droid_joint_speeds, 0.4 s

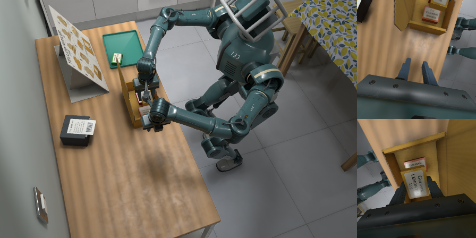R joints 106 1 -104 61 -70 86 -31, 529 27 908, 1 0 -100, 100 -2 1, 51. L joints 101 41 -83 69 -75 97 -59, 561 242 981, 3 -26 -97, -100 1 -4, 30. Torso joints 272. Base. Camera 770 920 2120, -24 -50 -83, -94 34 6

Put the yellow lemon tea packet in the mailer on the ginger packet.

[-0.23, -0.14, -0.10, -0.11, -0.13, -0.19, 0.01, 0.58, 0.00, 0.01, 0.00, 0.01, 0.00, 0.00, 0.00, 0.73, 0.000, 0.000, 0.000, 0.000]
